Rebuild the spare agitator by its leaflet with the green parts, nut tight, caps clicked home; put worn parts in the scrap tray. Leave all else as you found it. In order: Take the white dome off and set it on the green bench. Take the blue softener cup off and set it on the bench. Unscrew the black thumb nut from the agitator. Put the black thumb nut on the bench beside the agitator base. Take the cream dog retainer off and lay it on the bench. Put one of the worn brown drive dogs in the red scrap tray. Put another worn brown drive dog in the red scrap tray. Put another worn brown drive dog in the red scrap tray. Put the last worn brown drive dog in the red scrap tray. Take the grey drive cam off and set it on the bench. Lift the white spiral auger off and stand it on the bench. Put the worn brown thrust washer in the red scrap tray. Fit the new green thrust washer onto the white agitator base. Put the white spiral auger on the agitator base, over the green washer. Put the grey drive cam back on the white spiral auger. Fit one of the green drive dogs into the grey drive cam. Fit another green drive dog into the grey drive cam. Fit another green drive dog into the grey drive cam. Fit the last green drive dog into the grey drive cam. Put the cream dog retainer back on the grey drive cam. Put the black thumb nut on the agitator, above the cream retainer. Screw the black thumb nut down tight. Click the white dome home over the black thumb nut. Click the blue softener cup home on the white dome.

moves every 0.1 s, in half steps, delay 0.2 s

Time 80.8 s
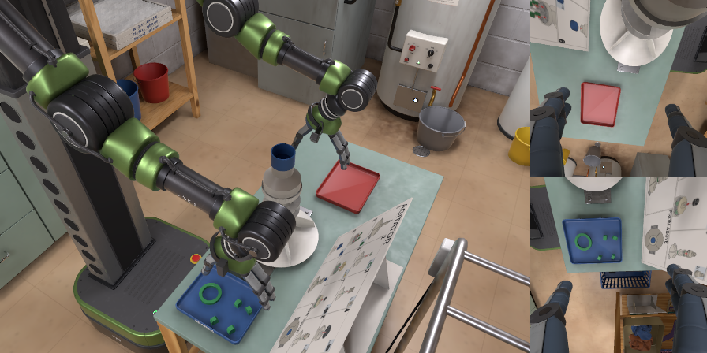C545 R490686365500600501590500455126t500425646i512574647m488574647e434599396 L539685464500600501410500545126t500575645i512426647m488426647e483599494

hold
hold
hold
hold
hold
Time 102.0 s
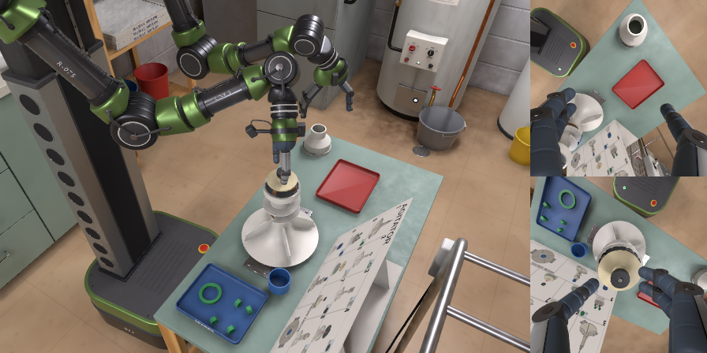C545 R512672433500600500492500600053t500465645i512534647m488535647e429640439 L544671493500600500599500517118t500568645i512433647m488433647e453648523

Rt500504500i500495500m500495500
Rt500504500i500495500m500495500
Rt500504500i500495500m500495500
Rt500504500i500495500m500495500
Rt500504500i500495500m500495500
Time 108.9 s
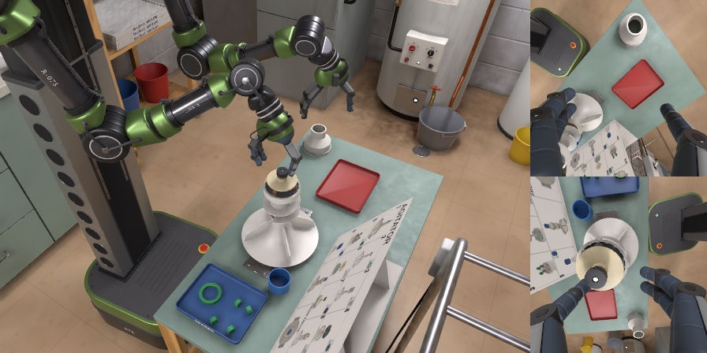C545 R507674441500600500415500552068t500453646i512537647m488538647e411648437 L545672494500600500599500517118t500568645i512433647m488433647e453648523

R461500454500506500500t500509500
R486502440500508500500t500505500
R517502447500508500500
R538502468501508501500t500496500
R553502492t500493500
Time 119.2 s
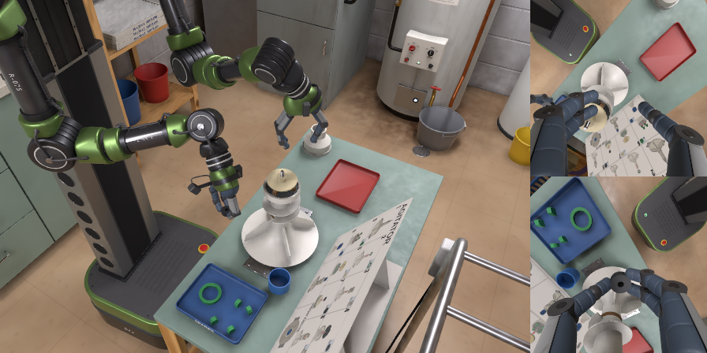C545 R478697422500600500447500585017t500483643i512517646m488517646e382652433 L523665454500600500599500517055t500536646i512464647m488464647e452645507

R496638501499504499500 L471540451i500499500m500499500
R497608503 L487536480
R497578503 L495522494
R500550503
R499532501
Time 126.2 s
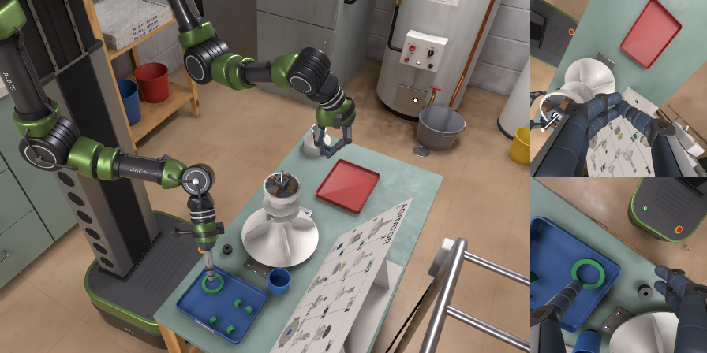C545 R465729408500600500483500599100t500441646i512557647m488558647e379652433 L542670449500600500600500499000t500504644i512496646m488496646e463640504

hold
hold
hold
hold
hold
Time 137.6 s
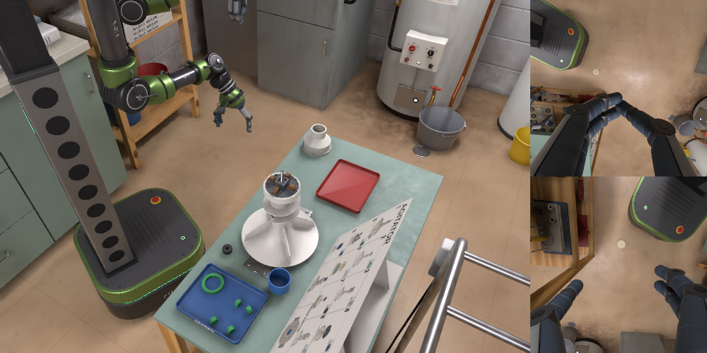C545 R472732551500600500406500535100t500441646i512557647m488558647e407655489 L475674638500600500550500586000t500504644i512496646m488496646e388643596

R499566499e503558503 L497566500e499558501
R499564499e503558503 L497566500e500558500
R499560499e503558503 L497560500e500556500
R499556499e501556501 L499556499e501556501
R499554499e501556501 L499554499e501556501
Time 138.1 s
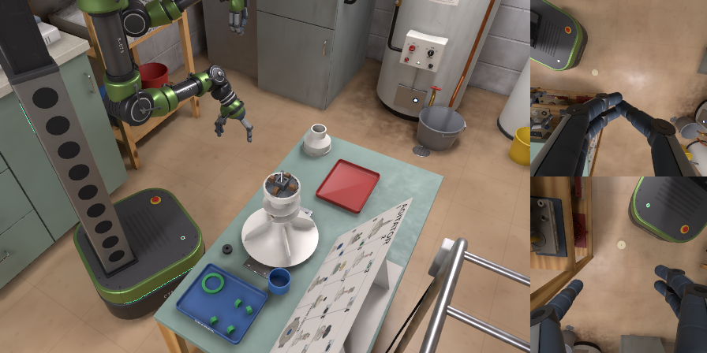C545 R472745551500600500406500535100t500441646i512557647m488558647e407666489 L475686638500600500550500586000t500504644i512496646m488496646e387654596

R499556499e501556501 L499556499e501556501
R497554500e501556501 L499554499e501556501
R497556500e501556501 L497554500e501556501
R499554501e501556501 L497552500e501556501
R500556500e501556501 L497554500e501556501
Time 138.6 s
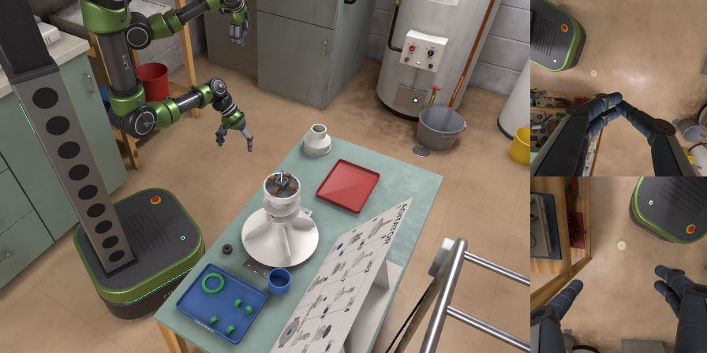C545 R472756551500600500406500535100t500441646i512557647m488558647e407677489 L475697638500600500550500586000t500504644i512496646m488496646e387665596

R500554500e501556501 L499554499e501556501
R499556499e501556501 L499556499e501556501
R499554499e501556501 L499556499e501556501
R499554499e501556501 L499554499e501554501
R499552499e501556501 L499552499e501554501
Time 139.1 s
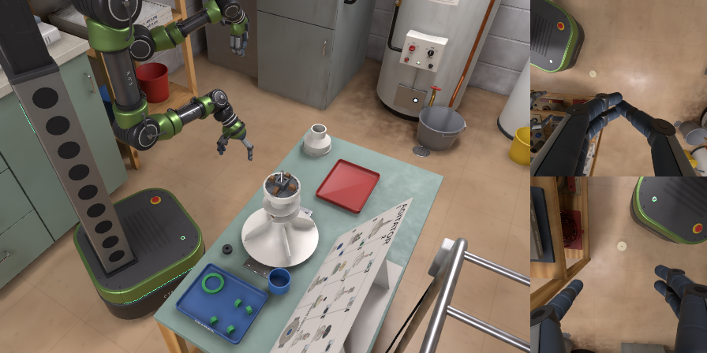C545 R472766551500600500406500535100t500441646i512557647m488558647e407688489 L475708638500600500550500586000t500504644i512496646m488496646e387677596

R497554500e501556501 L497554500e501554501
R497552500e501556501 L499552501e501554501
R497554500e501556501 L499554501e501554501
R500556500e501556501 L499554499e501554501
R500556500e501556501 L499556499e501556501
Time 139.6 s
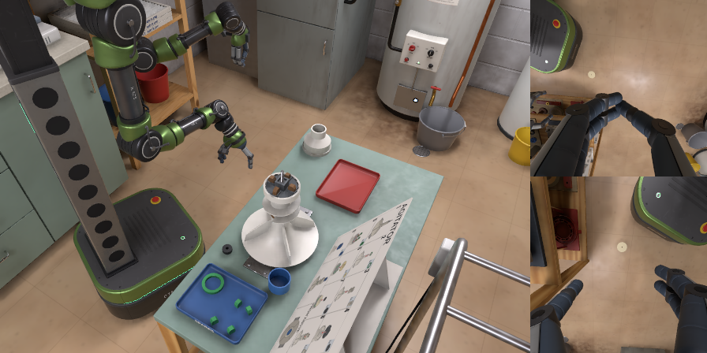C545 R472779551500600500406500535100t500441646i512557647m488558647e407700489 L475720638500600500550500586000t500504644i512496646m488496646e387688596

R500556500e501556501 L499554499e501556501
R499552499e501556501 L499554499e501556501
R499554499e501556501 L499554499e501554501
R499554499e501556501 L499554499e501554501
R499554499e501556501 L497552500e501554501
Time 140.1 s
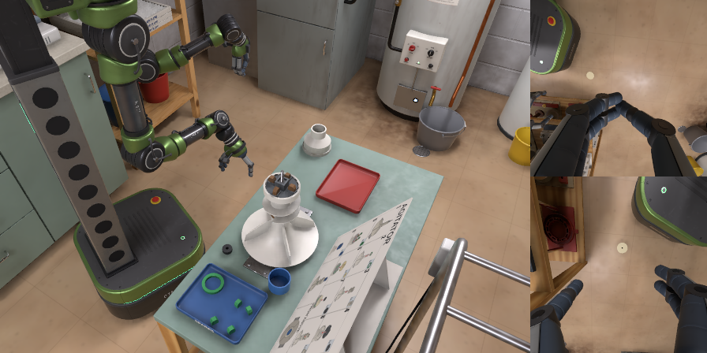C545 R472790551500600500406500535100t500441646i512557647m488558647e407711489 L475731638500600500550500586000t500504644i512496646m488496646e387699596

R500554500e501556501 L497554500e501554501
R500552500e501556501 L499552501e501554501
R500552500e501556501 L499552499e501554501
R499546501e500556500 L500546500e504554502
R497538500e499552499 L499538499e504550502
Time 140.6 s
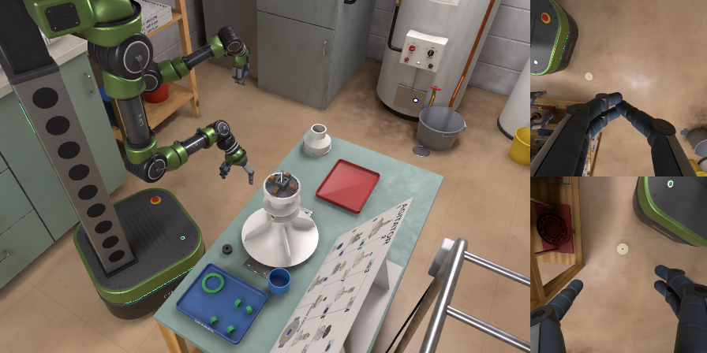C545 R472801551500600500406500535100t500441646i512557647m488558647e407722489 L475742638500600500550500586000t500504644i512496646m488496646e387710596

R497528500e499540499 L499528499e504538502
R499518499e500524500 L497518500e501524501
hold
hold
hold
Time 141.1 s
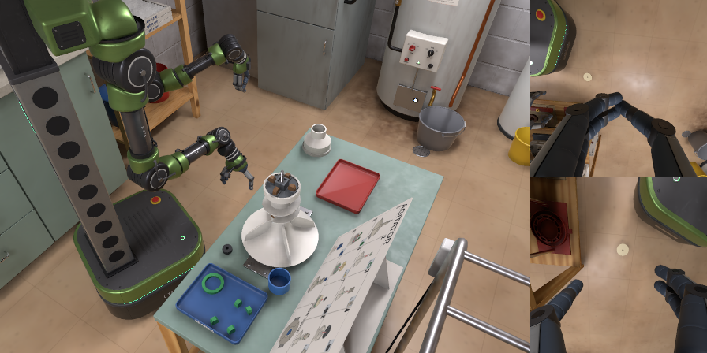C545 R472808551500600500406500535100t500441646i512557647m488558647e407731488 L475750638500600500550500586000t500504644i512496646m488496646e388719596

L499500499
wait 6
R500506500e501508501 L500506500e501506501
R500514500e501516501 L499514499e501516501
R500526500e501528501 L497526500e501526501
R499536501e501536501 L497536500e500536500
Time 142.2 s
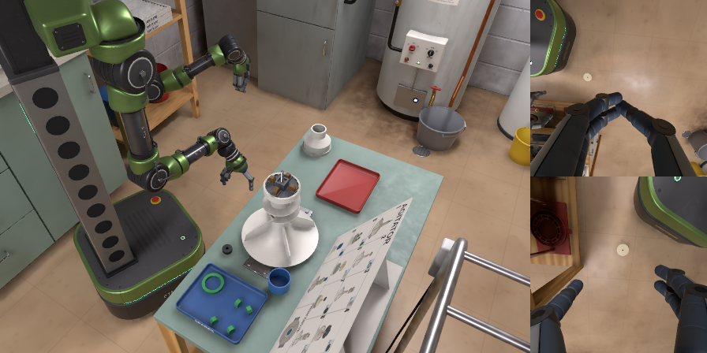C545 R472809551500600500406500535100t500441646i512557647m488558647e407732488 L475750638500600500550500586000t500504644i512496646m488496646e388720596

R499544501e501546501 L497546500e500544500
R497554500e501552501 L500554500e500552500
R499562499e503556503 L500562500e500556500
R499566499e503556503 L500564500e500558500
R500564500e503556503 L499564499e499558499
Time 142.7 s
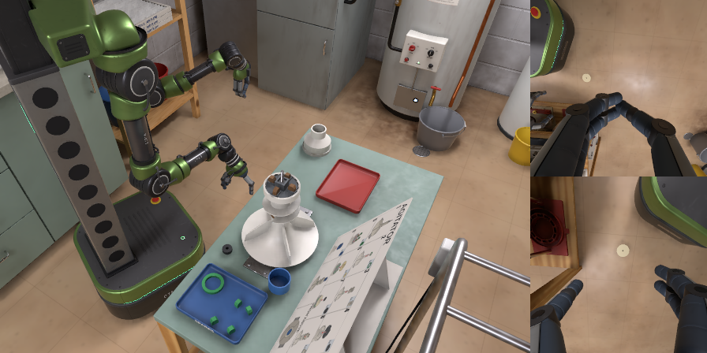C545 R472817551500600500406500535100t500441646i512557647m488558647e407739489 L475758638500600500550500586000t500504644i512496646m488496646e388727596

R500558500e503556503 L499560499e500556500
R500556500e501556501 L499556499e500556500
R499556499e501556501 L499554499e500556500
R499554499e500556500 L497552500e501556501
R499554499e501556501 L497554500e501556501
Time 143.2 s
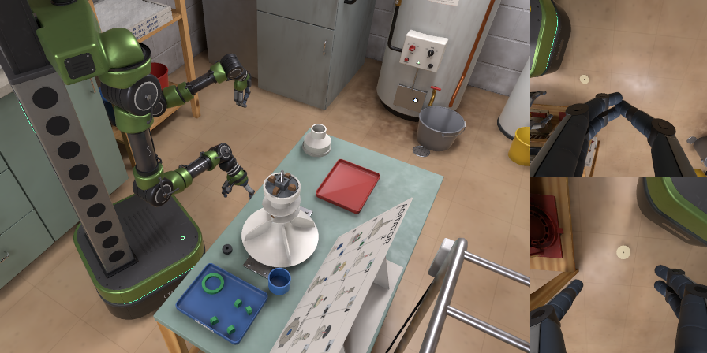C545 R472830551500600500406500535100t500441646i512557647m488558647e407751489 L475771638500600500550500586000t500504644i512496646m488496646e387739596

R500552500e501556501 L499552501e501556501
R500554500e501556501 L500556500e501556501
R500554500e501556501 L500554500e501556501
R500556500e501556501 L499556499e500556500
R500556500e501556501 L499554499e500556500
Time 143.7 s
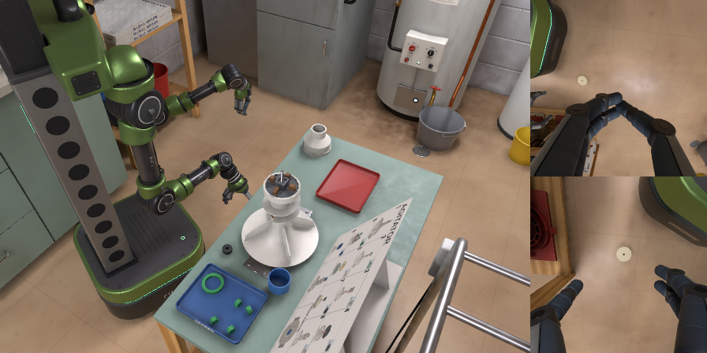C545 R472841551500600500406500535100t500441646i512557647m488558647e407762489 L475782638500600500550500586000t500504644i512496646m488496646e387750596

R500554500e501556501 L499554499e500556500
R499556499e501556501 L500556500e501556501
R499554499e500556500 L500554500e501556501
R497556500e500556500 L500556500e501556501
R499554501e501556501 L497552500e501556501
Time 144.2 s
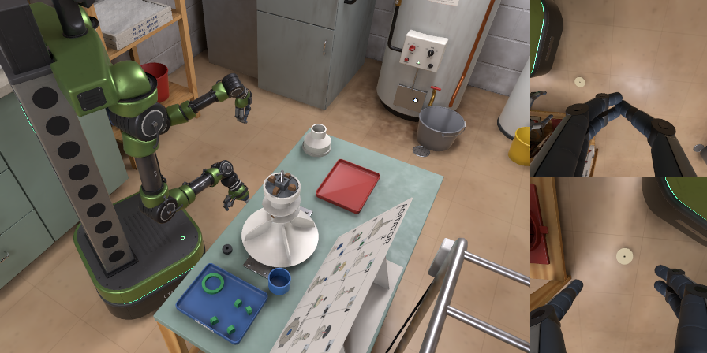C545 R472852551500600500406500535100t500441646i512557647m488558647e407773489 L475793638500600500550500586000t500504644i512496646m488496646e387761596

R500554500e501556501 L497554500e500556500
R500554500e501556501 L497554500e500556500
R500556500e501556501 L500556500e500556500
R500556500e501556501 L500556500e501556501
R500554500e500556500 L500554500e501556501
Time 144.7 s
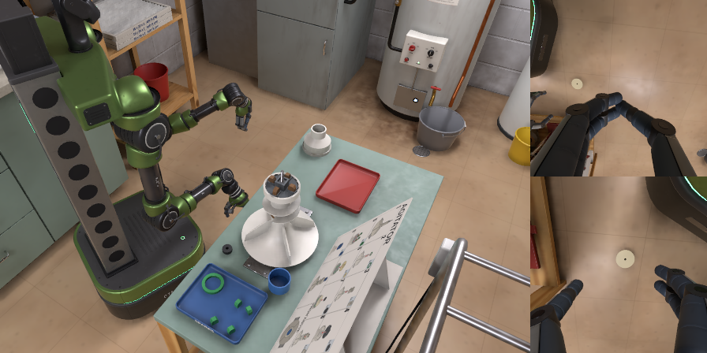C545 R472864551500600500406500535100t500441646i512557647m488558647e407784489 L475805638500600500550500586000t500504644i512496646m488496646e387773596

R500554500e500556500 L499554499e500556500
R499552499e500556500 L499552499e500556500
R499554499e500556500 L499554499e500556500
R499554499e500556500 L500554500e500556500
R500556500e501556501 L500556500e500556500
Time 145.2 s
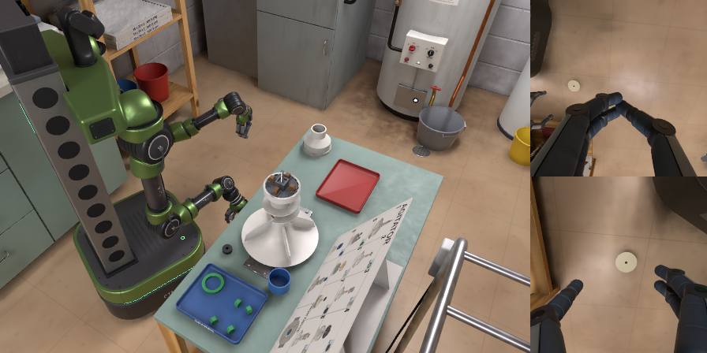C545 R472875551500600500406500535100t500441646i512557647m488558647e407796489 L475816638500600500550500586000t500504644i512496646m488496646e387784596

R500552500e500556500 L500552500e501556501
R500546500e500556500 L499544499e503554500
R500536500e499550499 L499534499e504548502
R500526500e499536499 L499524499e503534500
Re500520500 L499516501e501520501
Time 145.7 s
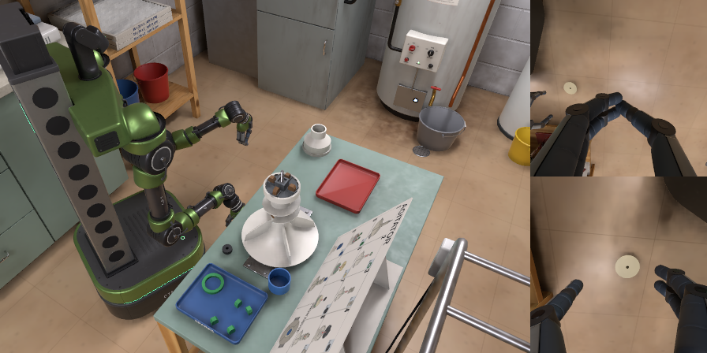C545 R472886551500600500406500535100t500441646i512557647m488558647e407807489 L475827638500600500550500586000t500504644i512496646m488496646e388795596

hold
L499502501
hold
L499500499
hold
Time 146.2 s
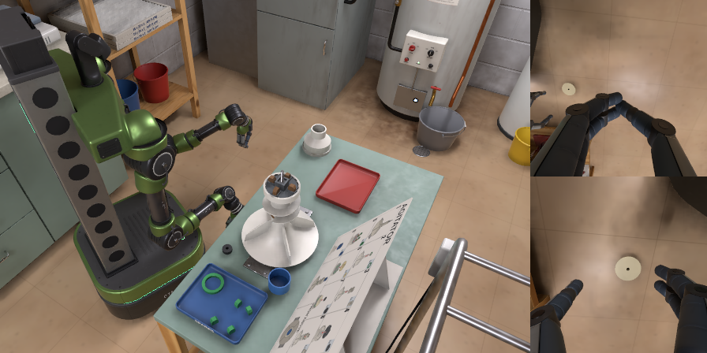C545 R472889551500600500406500535100t500441646i512557647m488558647e407812489 L475830638500600500550500586000t500504644i512496646m488496646e388800596

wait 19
R499504501t500501500m500499500
R495522513t500503500i500499500m500498500
R492544527t500509501i500494501m500493501
R491572543t500503500i500498500m500497500
R488592552t500499500m500501500
R488596549i500502499
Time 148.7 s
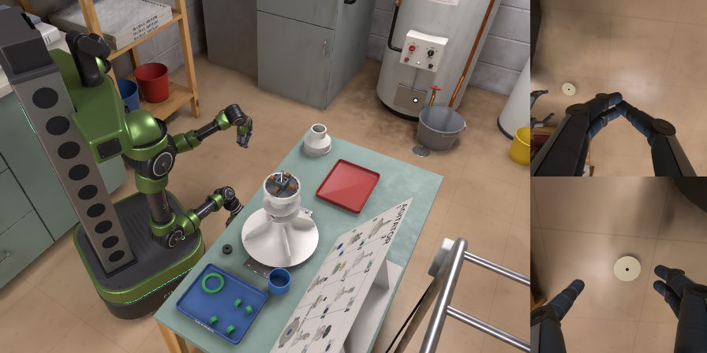C545 R472891552500600500406500535097t500443646i512557647m488556647e408812490 L475830638500600500550500586000t500504644i512496646m488496646e388800596

R490588536
R493576522
R495566513
R497544506
R499524501
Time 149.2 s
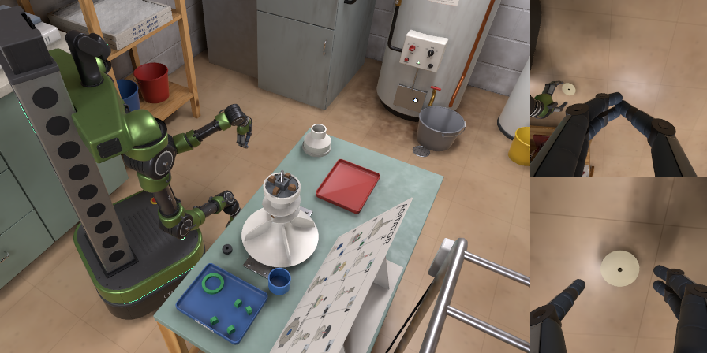C545 R470908561500600500406500535095t500444646i512556647m488556647e415811502 L475830638500600500550500586000t500504644i512496646m488496646e388800596

hold
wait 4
R500498500
R501498501
hold
hold
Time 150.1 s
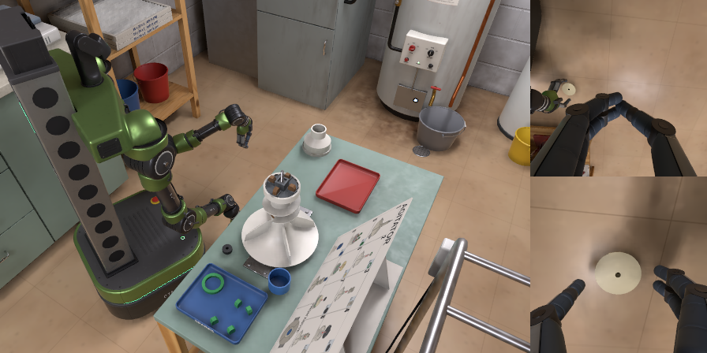C545 R469916562500600500406500535095t500444646i512556647m488556647e418811506 L475830638500600500550500586000t500504644i512496646m488496646e388800596

R501500501
hold
hold
hold
hold
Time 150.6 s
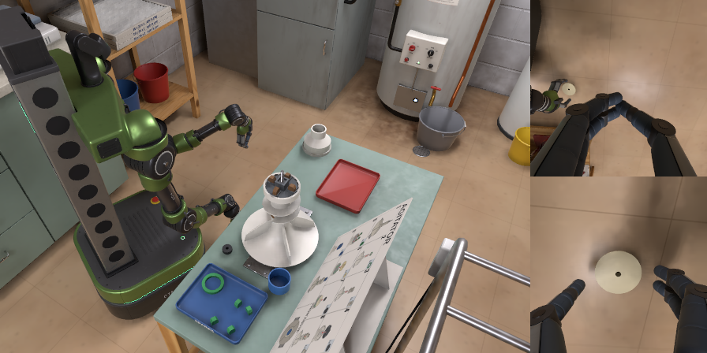C545 R470916562500600500406500535095t500444646i512556647m488556647e418811507 L475830638500600500550500586000t500504644i512496646m488496646e388800596

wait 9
R500508500t500504500i500495500m500496500
R499516499
R500524500t500504500i500495500m500496500
R500526500t500504500i500495500m500496500
R500528500t500504500i500495500m500496500
R500528500t500504500i500495500m500495500
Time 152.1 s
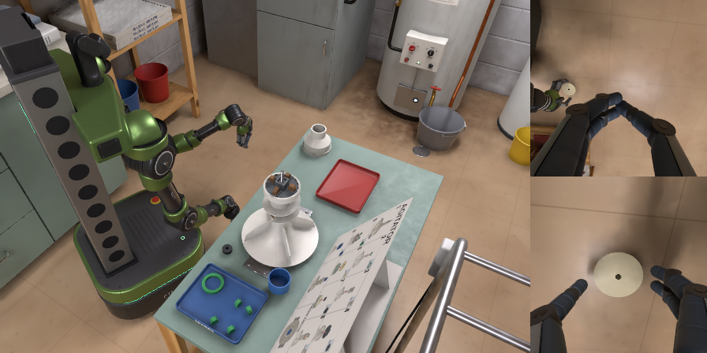C545 R469918562500600500406500535088t500447646i512552646m488552647e419810508 L475830638500600500550500586000t500504644i512496646m488496646e388800596

Rt500504500i500495500m500495500
R500510500t500504500i500495500m500495500
Rt500504500i500495500m500495500
Rt500504500i500495500m500495500
Rt500500499i500495500m500495500
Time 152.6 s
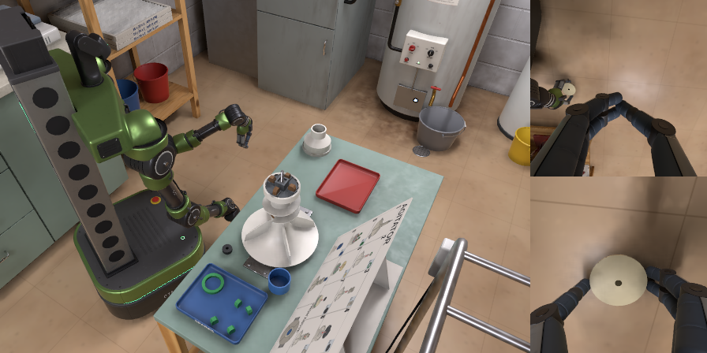C545 R470923562500600500406500534074t500454646i512544646m488545647e421809512 L475830638500600500550500586000t500504644i512496646m488496646e388800596

Rt500499500i500500501m500495500
Rm500495500
Rt500502500i500499500m500500499
Rt500509499i500494499m500496499
Rt500517498i500488498m500491499
Rt500519498i500486498m500486499
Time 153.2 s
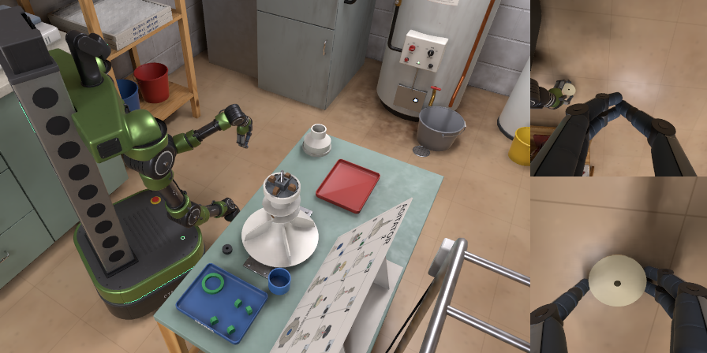C545 R470923562500600500406500534071t500453646i512542647m488540647e421809513 L475830638500600500550500586000t500504644i512496646m488496646e388800596

Rt500515498i500488499m500487499
Rt500517497i500485498m500485498
hold
Rt500518496
Rt500512497i500489498m500488498
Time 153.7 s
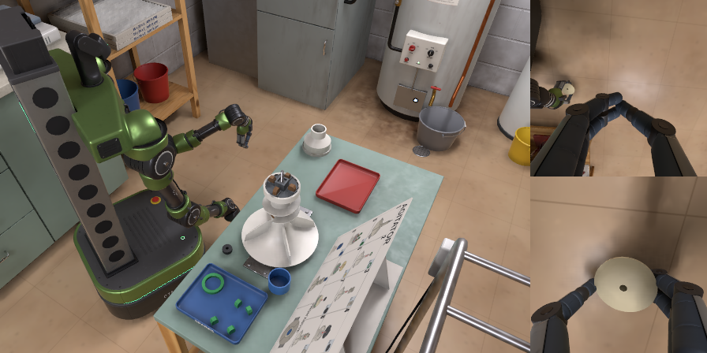C545 R470923562500600500406500535050t500464645i512532645m488531646e421809513 L475830638500600500550500586000t500504644i512496646m488496646e388800596

Rt500509499i500490499m500490499
Rt500507499i500491499m500491499
Rt500506499i500492499m500493499
Rt500506499i500493499m500493499
Rt500506499i500494499m500494499
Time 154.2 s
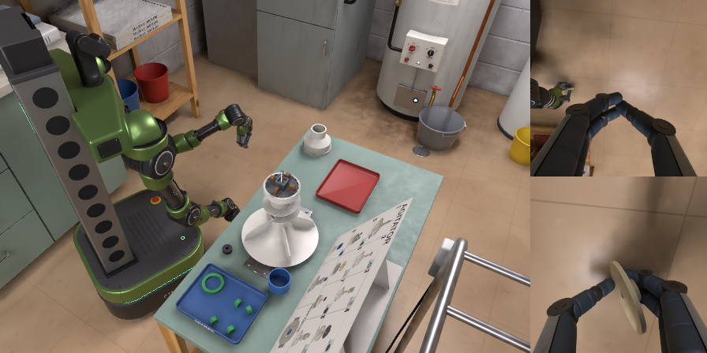C545 R470923562500600500406500535008t500487641i512513643m488512643e421809513 L475830638500600500550500586000t500504644i512496646m488496646e388800596

Rt500505499i500495499m500494499
Rt500506498i500495499m500494498
Rt500507498i500494499m500493498
hold
Ri500494498m500493498
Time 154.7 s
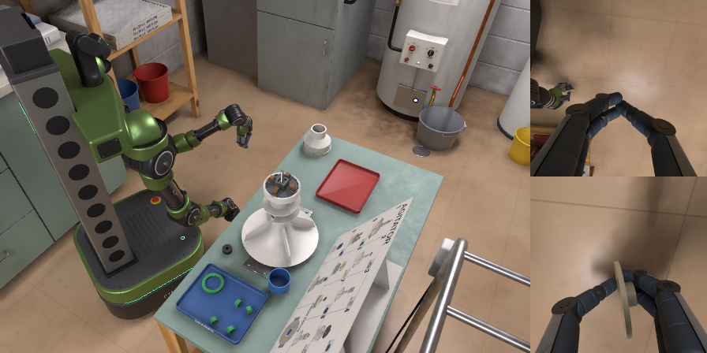C545 R470923562500600500406500535000t500491641i512508643m488508644e421809513 L475830638500600500550500586000t500504644i512496646m488496646e388800596

Rt500508497i500493498m500492497
hold
Rt500509497
Ri500493497m500492497
hold
hold
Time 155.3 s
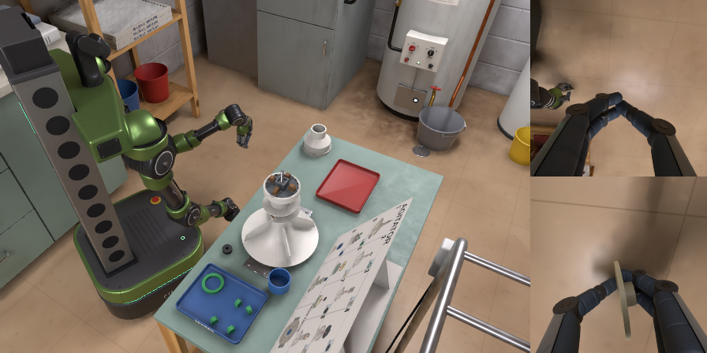C545 R470923562500600500406500535000t500491642i512507644m488507644e421809512 L475830638500600500550500586000t500504644i512496646m488496646e388800596

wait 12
Rt500510496i500492497m500491497
hold
hold
hold
hold
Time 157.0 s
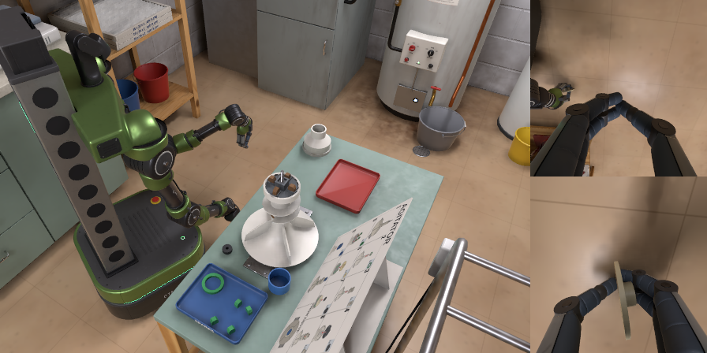C545 R470923562500600500406500535000t500491642i512507644m488508645e421809512 L475830638500600500550500586000t500504644i512496646m488496646e388800596

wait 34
R497486500501498504500
R494474505502496511500
R481472523505494517500t500511495m500490496
R466478542507492523500
R450488561509490527500
R443496571510490529500
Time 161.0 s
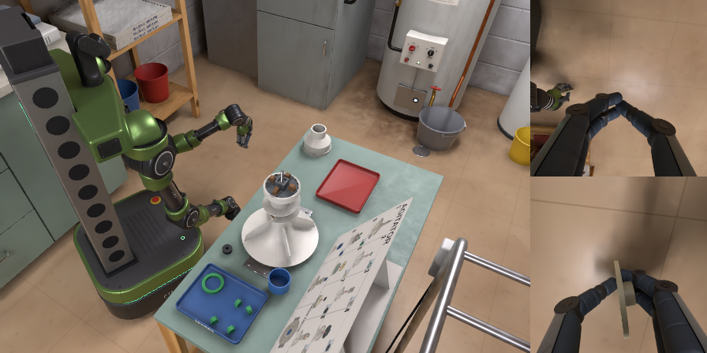C545 R469920563495600501406495533000t500491642i512507645m488507645e420810510 L475830638500600500550500586000t500504644i512496646m488496646e388800596

R448502561509492524500
R460506548506494519500
R473510530505496512500
R486512518
R493516507501498504500
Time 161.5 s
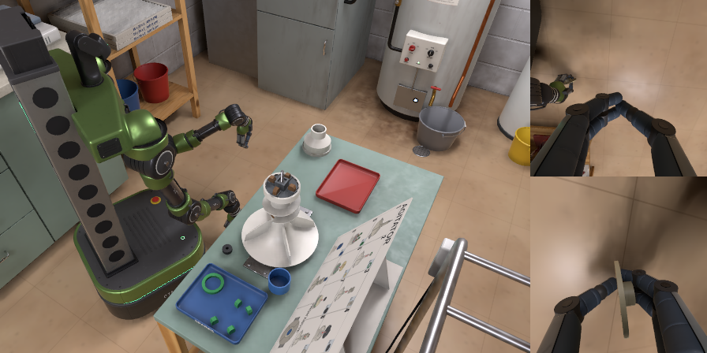C545 R458919575478597506406478527000t500491642i512507645m488507645e422808516 L475830638500600500550500586000t500504644i512496646m488496646e388800596

R498516504
R499512501
R500506500
hold
hold
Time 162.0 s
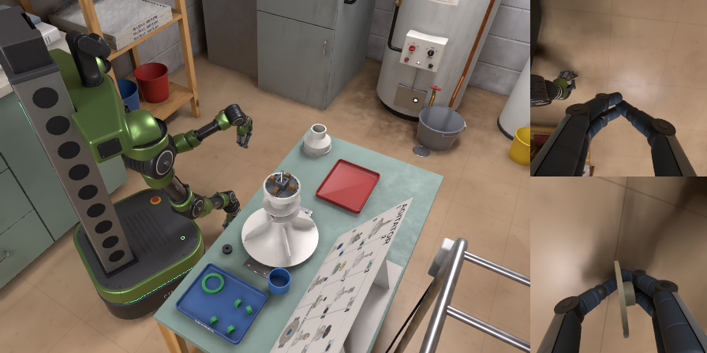C545 R456923577475597507407474525000t500491642i512507645m488507645e424806521 L475830638500600500550500586000t500504644i512496646m488496646e388800596

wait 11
Rt500507497i500495499m500494498
Rt500501500i500499500m500499500
Rt500499500i500501500m500501500
Rt500497500i500502500m500502500
Rt500496500i500503500m500503500
Rt500493501i500508500m500509500
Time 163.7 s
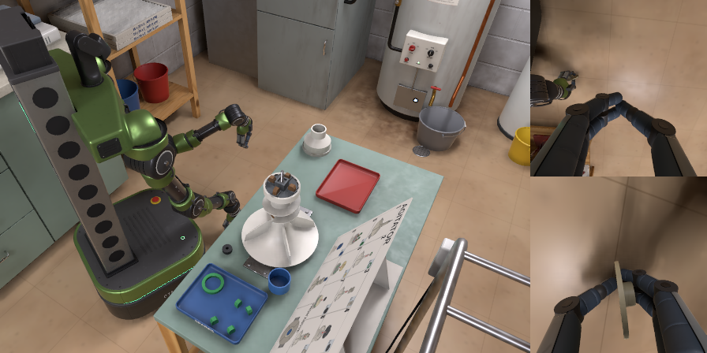C545 R456923577475597507407474525000t500491643i512508645m488508646e425806521 L475830638500600500550500586000t500504644i512496646m488496646e388800596

Rt500489502i500512501m500513501
Rt500490502i500511501
Rt500490502i500508501m500507501
Rt500489502
Rt500488503m500502500
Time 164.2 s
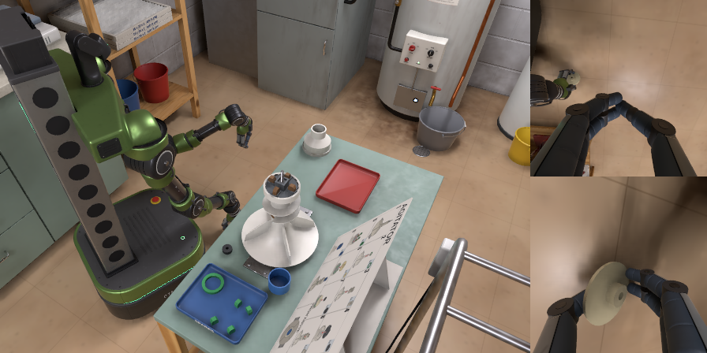C545 R456923577475597507407474525020t500483643i512519646m488520646e425806521 L475830638500600500550500586000t500504644i512496646m488496646e388800596

Rt500488503
Rt500487503
R500500497t500487503
R500498497t500486503
R500496497t500486503
Rt500487503
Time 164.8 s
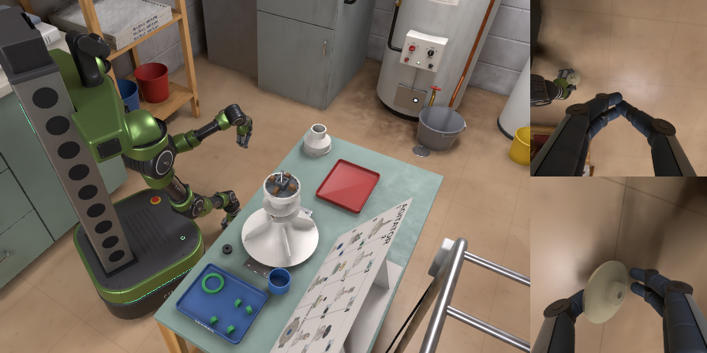C545 R456922578475597507407474525028t500479644i512523646m488524647e424806521 L475830638500600500550500586000t500504644i512496646m488496646e388800596

Rt500488502
R499502499500500497500t500490502
R499504499496500490500
R496506498495500483500t500492502
R496508498493500474500
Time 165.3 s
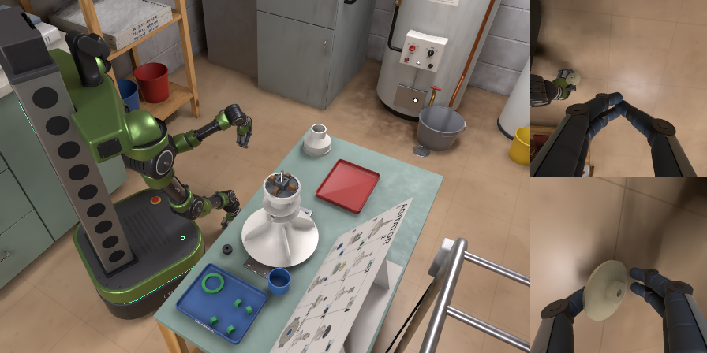C545 R456921578476597507407475525034t500473646i512523646m488524647e424807520 L475830638500600500550500586000t500504644i512496646m488496646e388800596

R496508498491500470500t500493501
R494508500492500467500t500494501
R496508498493500471500t500495501
R497506500t500497501
Rt500498500
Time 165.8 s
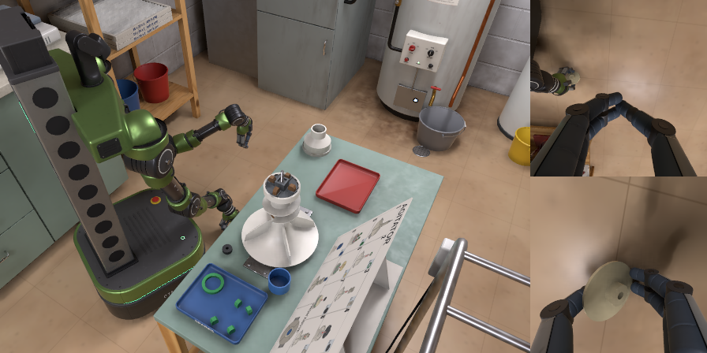C545 R456922578492600502404492526036t500471646i512523646m488524647e421807522 L475830638500600500550500586000t500504644i512496646m488496646e388800596

R499502499499500496500t500499500
Rt500501500
Rt500506499i500498500m500497500
Rt500509497i500496499m500496499
hold
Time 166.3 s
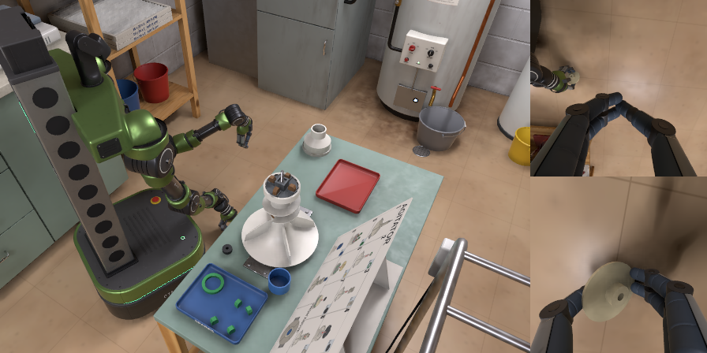C545 R456923578500600500404500526038t500469647i512524646m488524646e420806524 L475830638500600500550500586000t500504644i512496646m488496646e388800596

hold
Rt500503500m500497500
Rt500502500i500498500
Rt500502500
hold
